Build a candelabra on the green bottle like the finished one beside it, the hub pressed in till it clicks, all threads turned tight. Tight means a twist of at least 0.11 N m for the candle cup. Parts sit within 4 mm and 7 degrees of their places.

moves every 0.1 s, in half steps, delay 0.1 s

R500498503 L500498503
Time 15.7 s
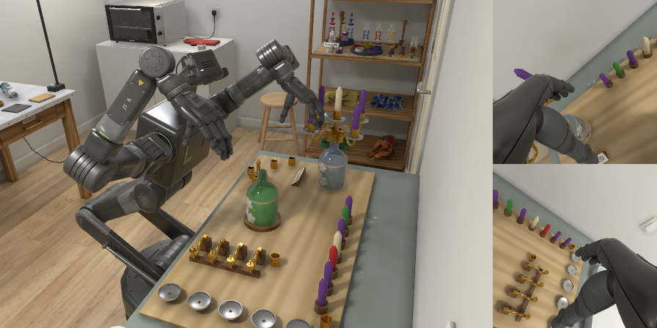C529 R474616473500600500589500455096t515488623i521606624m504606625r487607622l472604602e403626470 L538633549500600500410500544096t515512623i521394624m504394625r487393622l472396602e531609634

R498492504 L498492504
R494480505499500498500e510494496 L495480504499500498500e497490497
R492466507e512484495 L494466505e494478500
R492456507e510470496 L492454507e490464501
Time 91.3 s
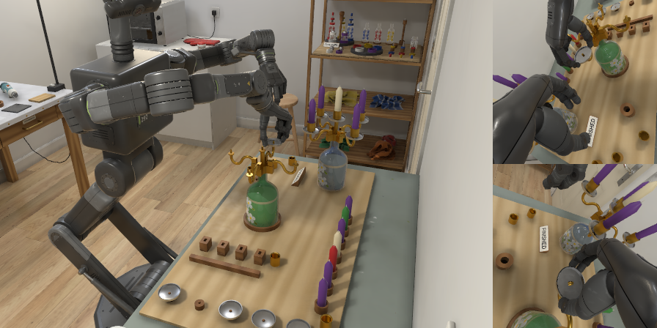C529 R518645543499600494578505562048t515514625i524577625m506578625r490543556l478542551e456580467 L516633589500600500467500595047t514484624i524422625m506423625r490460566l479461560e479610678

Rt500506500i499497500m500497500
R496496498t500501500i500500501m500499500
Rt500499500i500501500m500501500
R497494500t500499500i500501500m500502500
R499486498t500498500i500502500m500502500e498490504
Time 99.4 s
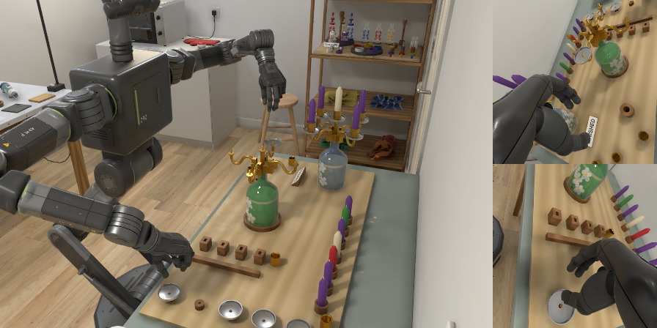C529 R450687446501600500577499564040t515520625i524575626m506574625r490541566l479539560e363608431 L516633588500600500467500595047t514484624i524422625m506423625r490460566l479461560e479610678

R493514480t500485500i500514500m500514500
R493518480500502500500
R494520481
R494520484
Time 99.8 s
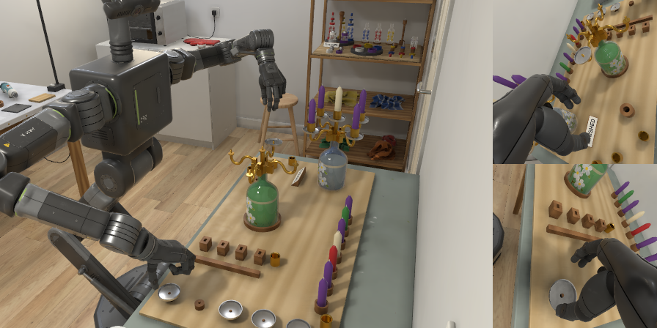C529 R449690442501600500578499563073t515503625i524591626m506591626r490541566l479539560e364608431 L516633588500600500467500595047t514484624i524422625m506423625r490460566l479461560e479610678

R497518487498500501500
R498512491
R499506496
hold
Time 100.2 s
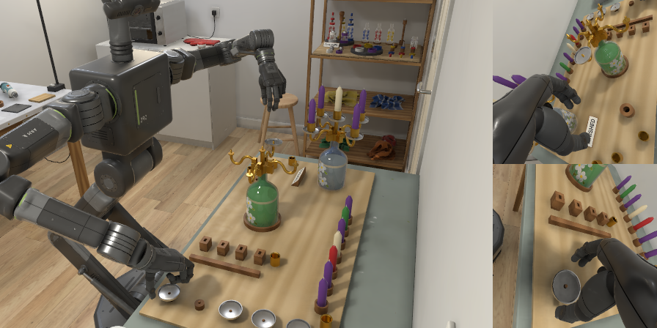C529 R448694440500600500578500563074t515502625i524591626m506591626r490541566l479539560e365608430 L516633588500600500467500595047t514484624i524422625m506423625r490460566l479461560e479610678

R500500500
hold
hold
R501506502t500504500i500496500m500495500
R501514502501500502500
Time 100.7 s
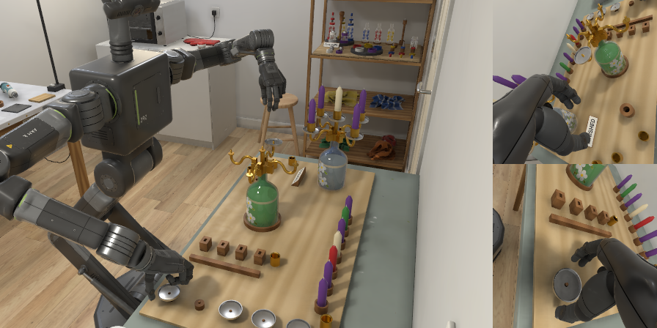C529 R448694439500600500578500563074t515502625i524591626m506591626r490541566l479539560e365608430 L516633588500600500467500595047t514484624i524422625m506423625r490460566l479461560e479610678

R500514500i500496500m500495500
R500510500t500504500i500496500m500495500
Ri500496500m500495500
Rt500504500i500496500m500495500
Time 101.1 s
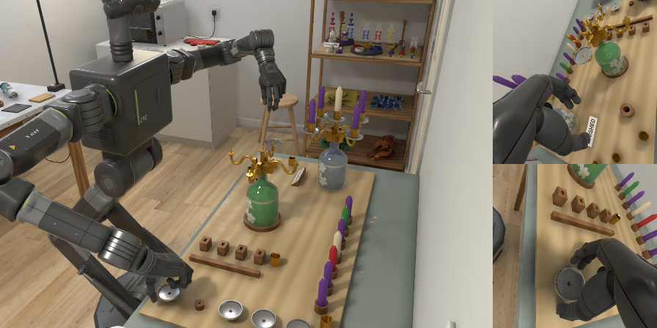C529 R448697439500600500578500563061t515507625i524585626m506583626r490541566l479539560e367609430 L516633588500600500467500595047t514484624i524422625m506423625r490460566l479461560e479610678

Rt500504500i500495500m500495500
Ri500495500m500495500
Rt500504500i500495500m500494500
Rt499504500i500495500m500494500
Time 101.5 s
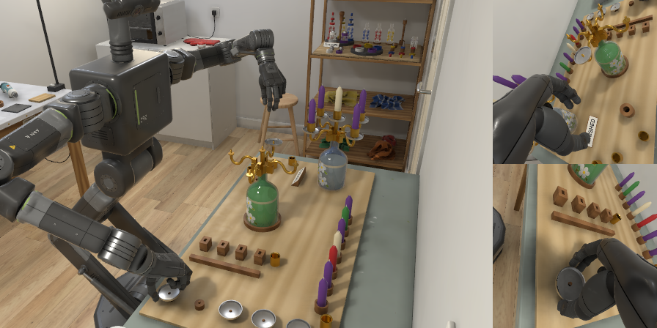C529 R448697440500600500578500563052t516511625i524579626m506578626r490541566l479539560e367609430 L516633588500600500467500595047t514484624i524422625m506423625r490460566l479461560e479610678

Rt499499500i500494500m500500499
Ri500494500
Rt500503500i499499500m500497499l500500499
Rt501509499i499497499m500494499r500500498l500500498
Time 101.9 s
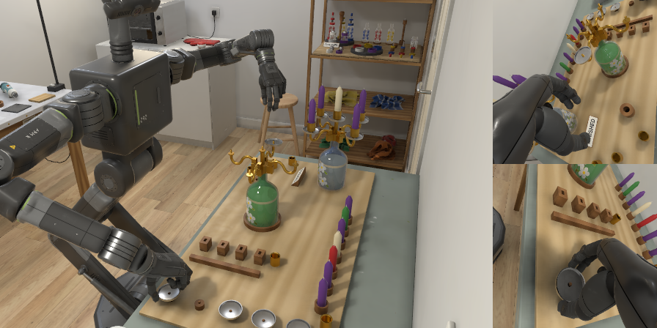C529 R448697440500600500578500563051t515510625i524575626m506577625r490541566l479539560e367609430 L516633588500600500467500595047t514484624i524422625m506423625r490460566l479461560e479610678

Rt501513499i499495499m500492499r500500497l500500497
Ri499494499
Rt500511499r500500497l501500497
R500498500r500500497
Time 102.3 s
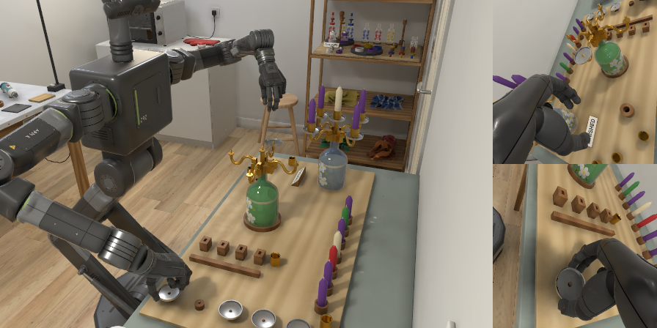C529 R448697440500600500578500563049t515512624i524575625m506576625r490540563l479540557e367609430 L516633588500600500467500595047t514484624i524422625m506423625r490460566l479461560e479610678

R500492500r500500497l501501498
R500486500i500494499r500500497l500500498
R500478500
R501470504r500501497l500500498
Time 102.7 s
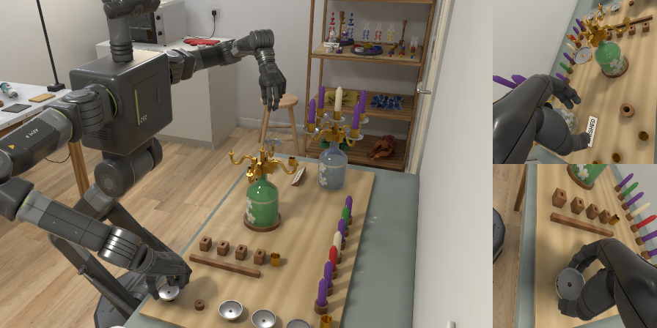C529 R448695440500600500578500563049t515512624i524575625m506576625r490540559l479540554e365608430 L516633588500600500467500595047t514484624i524422625m506423625r490460566l479461560e479610678

R512460529
R523448560500498500500
R535434589499494498500t500511499r499501498l500501499
R542424606499492498500
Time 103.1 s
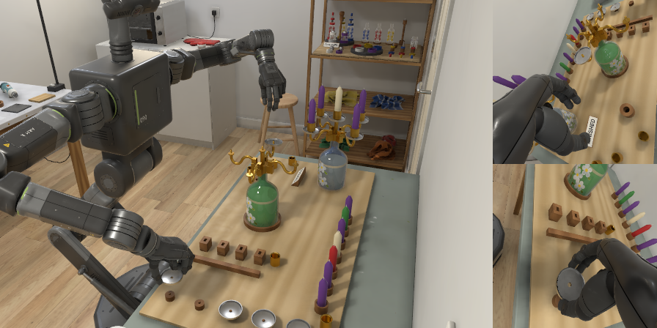C529 R451687447500600500577500564049t515512624i524575625m506576625r491541558l479540552e364608431 L516633588500600500467500595047t514484624i524422625m506423625r490460566l479461560e479610678

R548418610500494497500
R551414607502494499500r500501499l500501499
R551410601502496499500
R553406600e576470484 Le502500499
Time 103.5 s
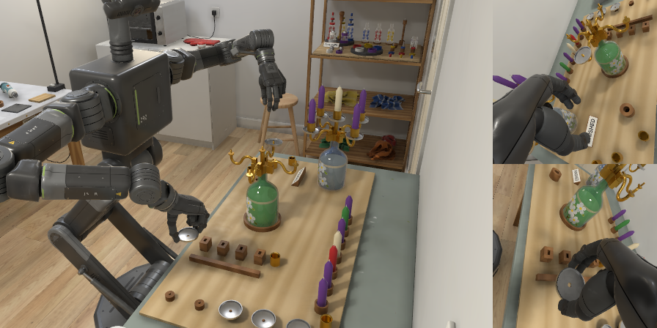C529 R461668471501600500574499568049t515511624i524575625m506576625r490542556l478542551e373606428 L516633588500600500467500595047t514484624i524422625m506423625r490460566l479461560e479610678

R553404597500500497500
R553404594
R554406596500502497500
R557410599499504498500
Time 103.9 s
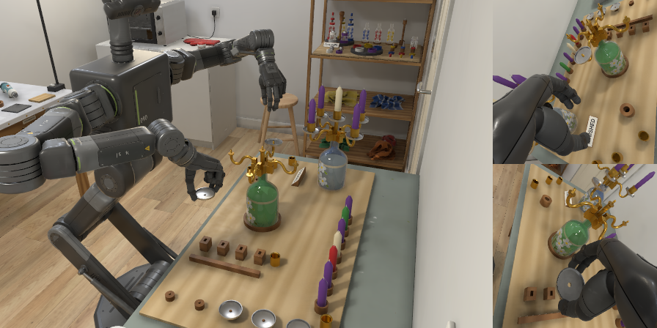C529 R472650490503600499574498567049t515511624i524575625m506576625r490543556l478542551e392598427 L516633588500600500467500595047t514484624i524422625m506423625r490460566l479461560e479610678

R559418605500506497500e623432526
R559432610500506497500e625426540
R554458617500508497500e624432551
R548484620
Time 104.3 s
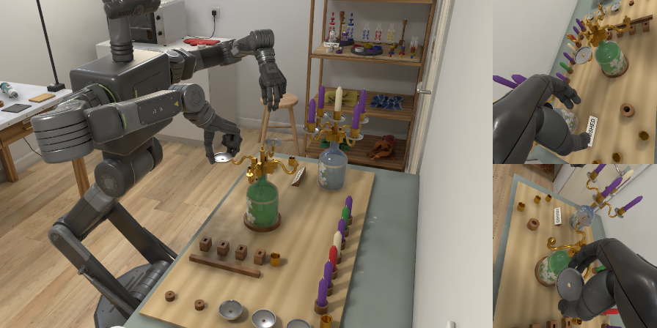C529 R483636512504600498576498564049t515511624i524575625m506576625r490543556l478542551e417584434 L516633588500600500467500595047t514484624i524422625m506423625r490460566l479461560e479610678

R535506595502504499500
R518518564
R508514530502502499500
R499506508
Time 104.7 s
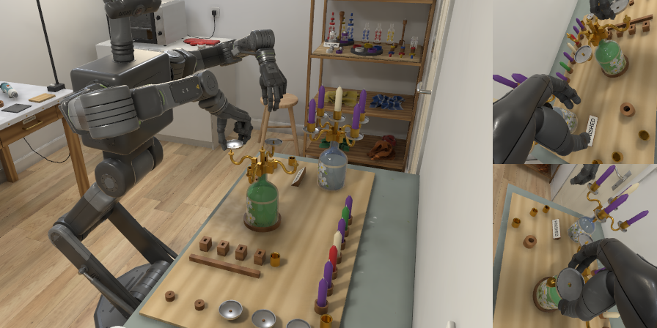C529 R489638527504600498578498563049t515511624i524575625m506576625r490543556l478542551e432581442 L516633589500600500467500594047t514484624i524422625m506423625r490460566l479461560e479610678

hold
hold
hold
hold
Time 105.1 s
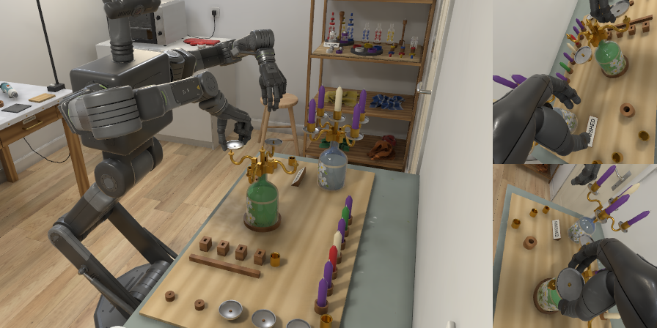C529 R489638527505600498578497563049t515511624i524575625m506576625r490543556l478542551e432581442 L516633589500600500467500595047t514484624i524422625m506423625r490460566l479461560e479610678

hold
R496498495
hold
hold
hold
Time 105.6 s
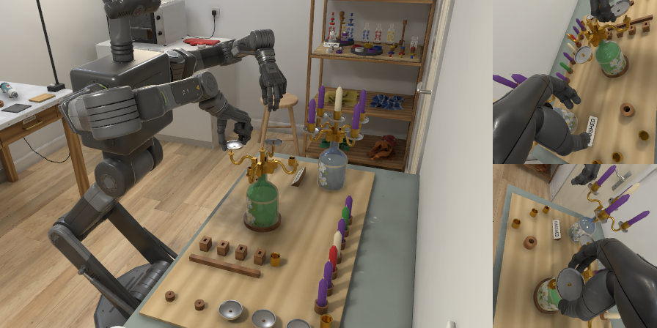C529 R488639526505600498578497563049t515511624i524575625m506576625r490543556l478542551e431581442 L516633589500600500467500595047t514484624i524422625m506423625r490460566l479461560e479610678

R499500498
R496502501
R493504504499500498500i499496500m500493498
R490504506
R490504506497500497500
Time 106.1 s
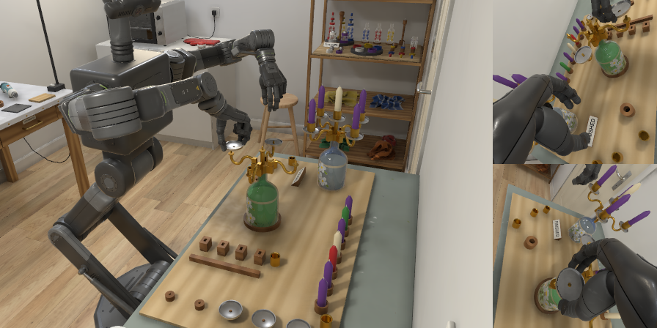C529 R488639527505600498578497563049t515511624i524575626m507576625r490543556l478542551e432581442 L516633589500600500467500595047t514484624i524422625m506423625r490460566l479461560e479610678

R490504506
R491504508497500497500
R491504508
R491504505497500500500
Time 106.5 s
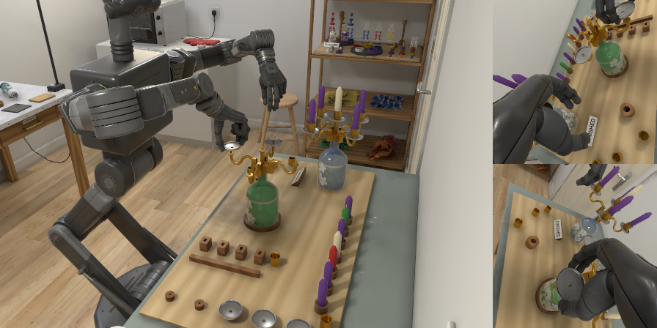C529 R486640529507600496578497563049t515511624i524575626m507576625r490543556l478542551e433581443 L516633589500600500467500595047t514484624i524422625m506423625r490460566l479461560e479610678

R494504502
R497504500
R499506498
R499508498e501498502
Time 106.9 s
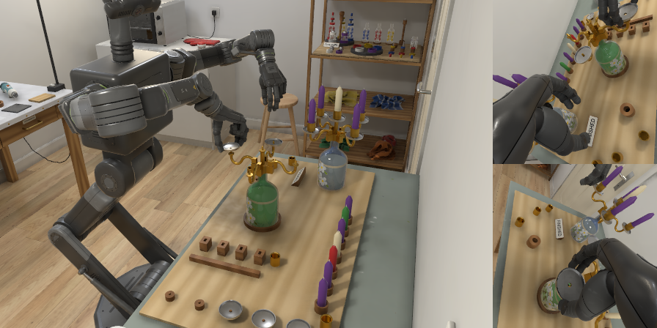C529 R486642529507600495578498563049t515511624i524575626m507576625r490543556l478542551e434581444 L516633589500600500467500595047t514484624i524422625m506423625r490460566l479461560e479610678

R499510498
R499510498
R499510498
R499508498
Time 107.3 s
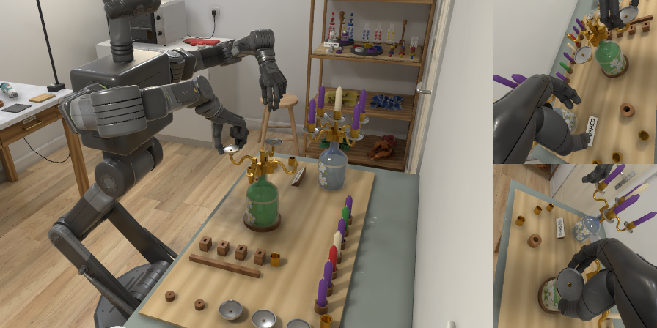C529 R486644530507600495578498563049t515511624i524575626m507576625r490543556l478542551e435581444 L516633589500600500467500595047t514484624i524422625m506423625r490460566l479461560e479610678

R497506497
hold
hold
hold
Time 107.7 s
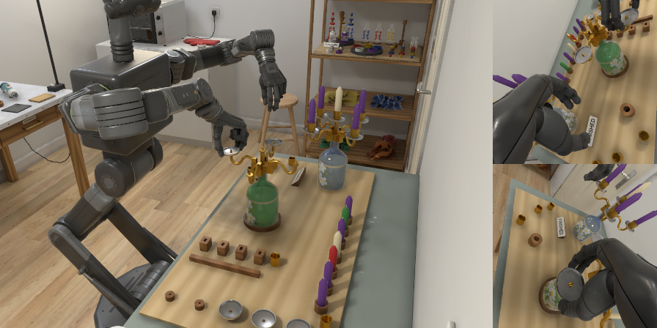C529 R486645529507600495578498563049t515511624i524575626m507576625r490543556l478542551e435582444 L516633589500600500467500595047t514484624i524422625m506423625r490460566l479461560e479610678

R499498498t500506500i500498500m500496499
Rt500499500i500499500m500499500
Ri500501500m500501500
R499496498t500499500i500502500m500502500
R499486498t500499500i500503500m500503500
R498476494t500498500i500503500m500503500
R493462474t500493500i500511500m500510500r500500503l500499503
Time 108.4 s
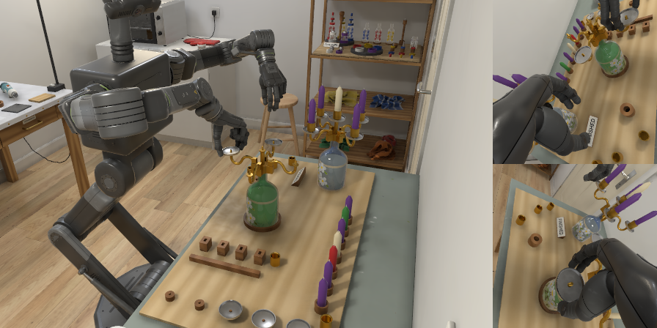C529 R486643529507600495578498563054t515509624i524578626m507579625r490543556l478542551e434581444 L516633589500600500467500595047t514484624i524422625m506423625r490460566l479461560e479610678

R488456447t500491500i500514500m500512500r500499504
R481464402t500494500r500498507l501498506
R479480367501498502500t500499500l500499503e375532436
R482504348503498503500r500500504l500500503e369550441
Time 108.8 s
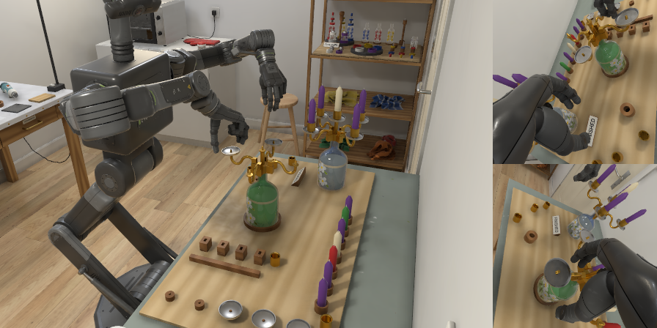C529 R484637516507600495578498563075t515501625i524591626m507590625r490541562l478540556e416583434 L516633589500600500467500595047t514484624i524422625m506423625r490460566l479461560e479610678

R486524347503498503500r500500502l500500502e380558456
R490544352503498503500r500500502e398558472
R497556357
R503568360500500503500r500500502l501500501
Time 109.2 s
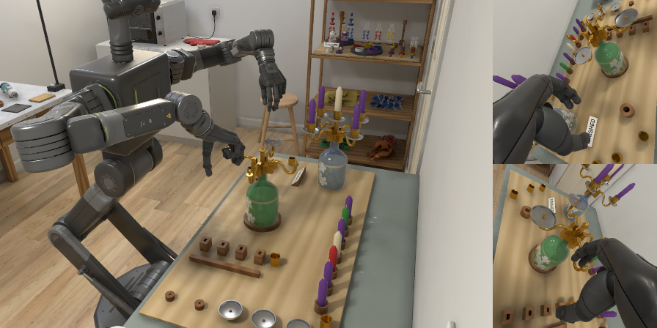C529 R481642486505600498577497564074t515502625i524592626m507591625r490541565l478540558e395594427 L516633588500600500467500595047t514484624i524422625m506423625r490460566l479461560e479610678

R505578363500500503500
R508584369500500503500i500499500
R512590373500500503500l500499501
R513594378500500503500
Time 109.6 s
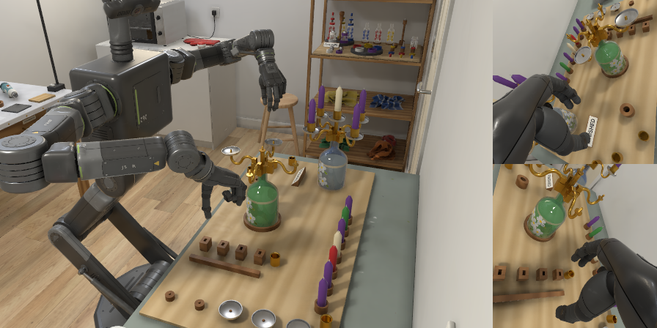C529 R482656463503600499577498563074t515502625i524592626m507591625r490541566l479540559e390601426 L516633588500600500467500595047t514484624i524422625m506423625r490460566l479461560e479610678

R514596379501500502500e528524499
R512600383501500502500
R511602387
R508592411498502501500
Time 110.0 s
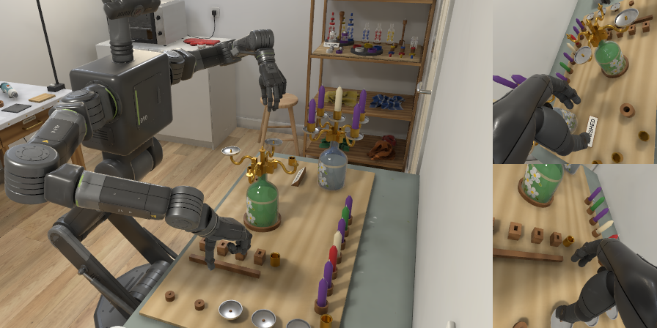C529 R485675438501600501578499563074t515502625i524591626m507591625r490541566l478539560e394606426 L516633588500600500467500595047t514484624i524422625m506423625r490460566l479461560e479610678

R506578437
R504558468
R501538489
R500518500
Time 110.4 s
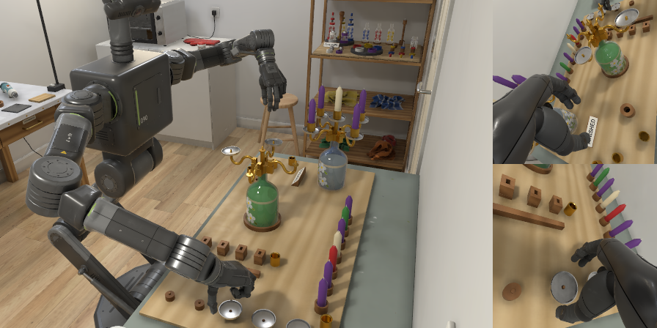C529 R486693424500600501578500563074t515502625i524591626m507591625r490541566l478539560e402615428 L516633588500600500467500595047t514484624i524422625m506423625r490460566l479461560e479610678

hold
hold
hold
hold
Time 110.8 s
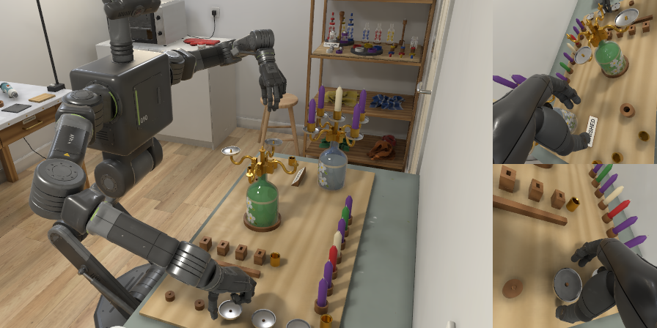C529 R486694425500600500578500562074t515502625i524591626m507591625r490541566l478539560e402615428 L516633588500600500467500595047t514484624i524422625m506423625r490460566l479461560e479610678

hold
R500496503
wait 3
R500506500t500504500i500497500m500495500
R500514500
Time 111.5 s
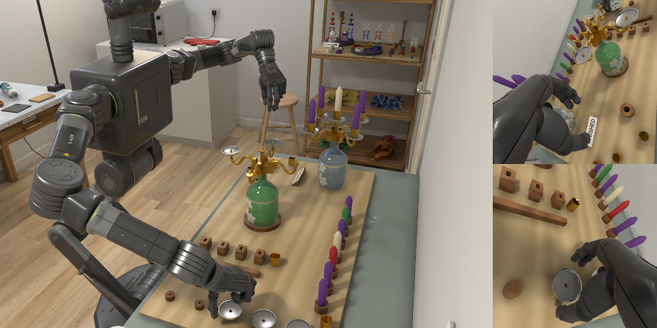C529 R486694425500600500578500562074t515502625i524591626m507591625r490541566l478539560e402615428 L516633588500600500467500595047t514484624i524422625m506423625r490460566l479461560e479610678

R500514500500498500500t500504500m500495500
R500508500t500504500i500497500m500495500
Rt500504500m500495500
Rt500504500i500497500m500495500
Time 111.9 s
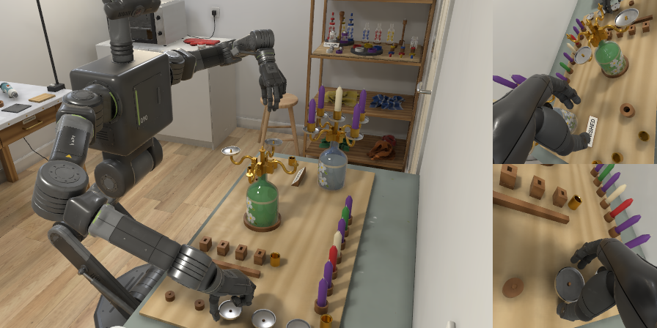C529 R487697425500600500578500563063t515508625i524587626m507584625r490541566l478539560e403617428 L516633588500600500467500595047t514484624i524422625m506423625r490460566l479461560e479610678

Rt500504500i500497500m500495500
Rt500504500i500497500m500495500
Rt500504500i500497500m500495500
Rt500499500i500496500m500499500
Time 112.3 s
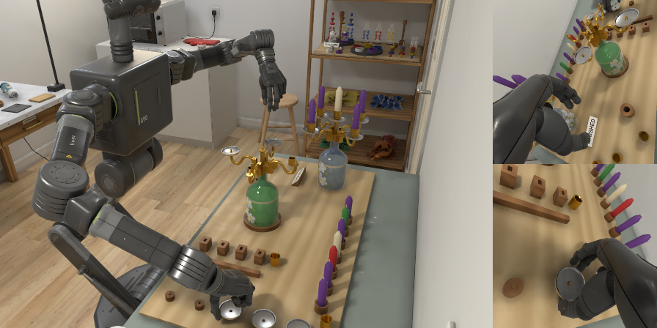C529 R486697425500600500578500563055t515511625i524584626m507579625r490541566l478539560e403617428 L516633588500600500467500595047t514484624i524422625m506423625r490460566l479461560e479610678

Ri500496500
Ri500495500
Ri500494500
Ri500494500
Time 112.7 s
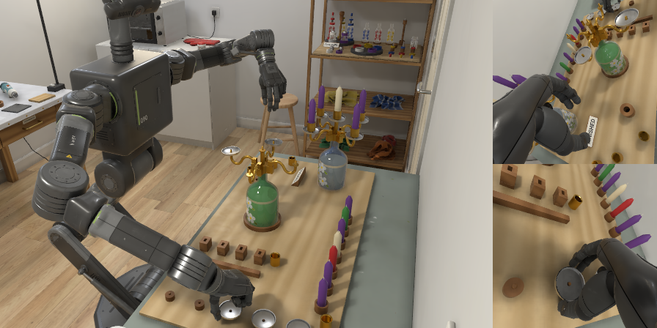C529 R486697425500600500578500563053t515510625i524578626m507578626r490541566l478539560e403617428 L516633588500600500467500595047t514484624i524422625m506423625r490460566l479461560e479610678

R498498501i500497500
R498496501t500506499i499498499m500497499r500500499l500500499
R498492501t501511499i499496499m500495499r500500497l501501498
R498486501t501514499i499494499m500494499l501500497
